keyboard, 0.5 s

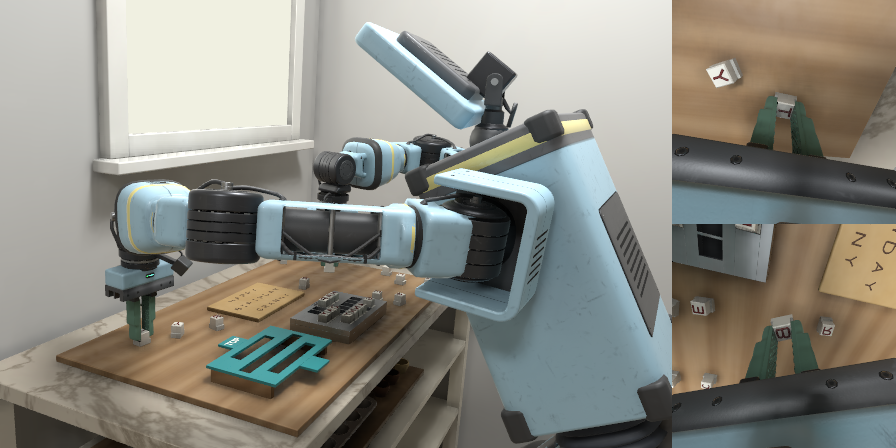R 6 377 1340, 0 100 0, -100 0 -1, 17. L -320 434 1024, 0 100 1, -54 0 -84, 17. Base. Camera 471, 1 21 98, 100 -5 0

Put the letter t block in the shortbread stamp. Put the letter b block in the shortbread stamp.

R> d22 r1 s36 q54 x5 L> x5
